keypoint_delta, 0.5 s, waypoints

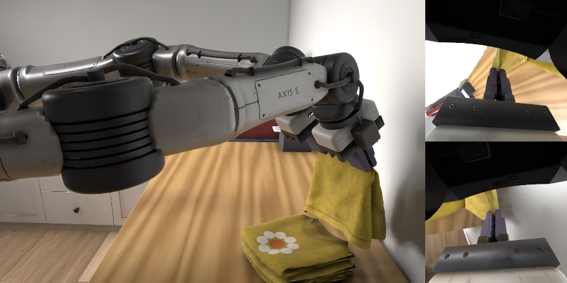R 255 209 533, 51 83 22, 76 -56 33, 4. L 212 209 630, 52 83 22, -76 56 -33, 4. Base. Camera 427, 0 31 95, 100 1 0

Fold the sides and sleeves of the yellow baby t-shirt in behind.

R501505500501499501495505499 L500506500503497501497503499 B500500500
